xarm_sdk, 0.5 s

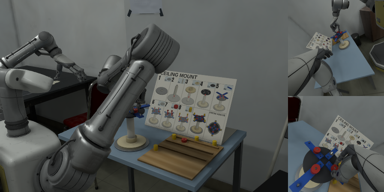R 535 -11 180, 0 1 -100, 100 0 0, 6, tips 16 36 133, 18 68 135, 7 48 68, -12 47 60. L 509 448 235, 0 0 -100, -36 93 0, 104, tips 6 35 118, 25 -136 118, 7 -137 118, -12 -138 114. Base. Camera -252 -830 611, 68 66 -31, 68 -73 -5
right.set_servo_cartesian([534.8, -11.0, 180.5, 179.8, -0.4, 89.8])
right.set_gripper_position(52)
right.move_thumb(16.2, 35.6, 133.2)
right.move_index(17.6, 67.9, 134.5)
right.move_middle(6.9, 48.4, 67.7)
right.move_ring(-11.5, 47.0, 60.1)
left.set_servo_cartesian([509.2, 447.9, 235.0, -179.9, -0.2, -159.0])
left.set_gripper_position(850)
left.move_thumb(6.1, 35.2, 117.5)
left.move_index(24.5, -136.1, 117.8)
left.move_middle(6.7, -136.8, 118.3)
left.move_ring(-11.6, -137.6, 114.0)
base.move(0.0, 0.0, 0.0)

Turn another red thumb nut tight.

right.set_servo_cartesian([535.3, -10.6, 180.7, 179.9, -0.2, 81.6])
right.set_gripper_position(0)
right.move_thumb(22.2, 76.6, 111.2)
right.move_index(24.9, 26.1, 110.9)
right.move_middle(6.9, 47.6, 68.2)
right.move_ring(-11.1, 46.3, 60.2)
left.set_servo_cartesian([509.3, 448.5, 234.7, -179.9, -0.2, -159.0])
left.move_thumb(5.8, 35.1, 117.5)
left.move_middle(6.6, -136.9, 118.2)
left.move_ring(-11.6, -137.6, 114.1)
